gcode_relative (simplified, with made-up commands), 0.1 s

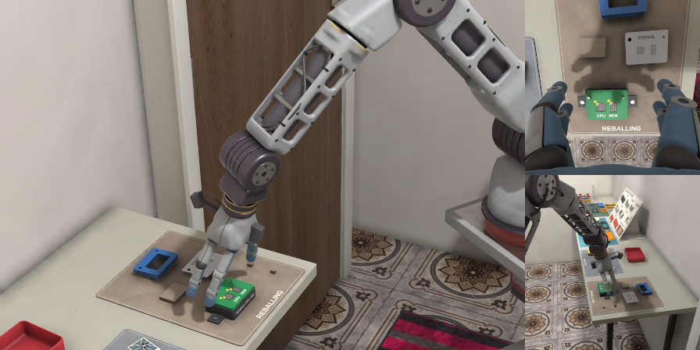R 905 -116 56, 16 -22 -96, -83 -56 -1, 126, tips 18 -74 147, 18 72 147, -18 72 147, -18 -73 147. Camera 1392 1053 970, -38 -78 -49, -89 46 -4

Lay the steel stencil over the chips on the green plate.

G91 G1 X-0.3 Y-0.6 Z2.5 A0.2 B0.1 C0.6 S123.6
M100 (thumb) 0.0 4.1 0.0
M100 (index) 0.0 -3.0 0.2
M100 (middle) 0.0 -3.5 0.2
M100 (ring) 0.0 3.5 0.2
